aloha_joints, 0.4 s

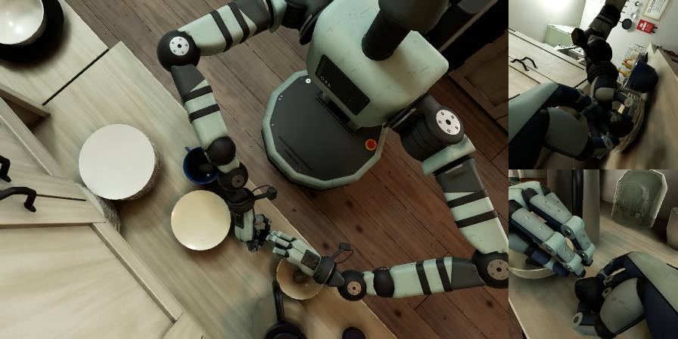R joints 100 18 76 98 26 7 -19, 487 139 45, -27 62 -74, 92 40 0, 14, tips 14 22 90, 14 59 92, 5 37 56, -8 36 49. L joints 115 71 41 111 -19 -33 -110, 479 163 79, 40 -65 -65, -4 69 -72, 29, tips 13 -20 104, 20 -61 105, 6 -62 105, -8 -34 55. Torso joints 577. Camera 475 94 1048, -8 -10 -99, -73 68 -1
[1.999, 1.246, 0.721, 1.943, -0.336, -0.582, -1.916, 0.36, 0.013, -0.020, 0.104, 0.020, -0.061, 0.105, 0.006, -0.062, 0.105, -0.008, -0.034, 0.055, 1.748, 0.321, 1.323, 1.713, 0.447, 0.117, -0.328, 0.17, 0.014, 0.022, 0.090, 0.014, 0.059, 0.092, 0.005, 0.037, 0.056, -0.008, 0.036, 0.049, 0.577]

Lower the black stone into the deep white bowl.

[1.887, 1.177, 0.747, 1.880, -0.469, -0.611, -1.901, 0.38, 0.012, -0.018, 0.105, 0.020, -0.061, 0.105, 0.006, -0.061, 0.105, -0.008, -0.034, 0.056, 1.749, 0.321, 1.324, 1.715, 0.448, 0.118, -0.327, 0.00, 0.014, 0.026, 0.089, 0.014, 0.057, 0.091, 0.005, 0.037, 0.055, -0.008, 0.036, 0.049, 0.577]
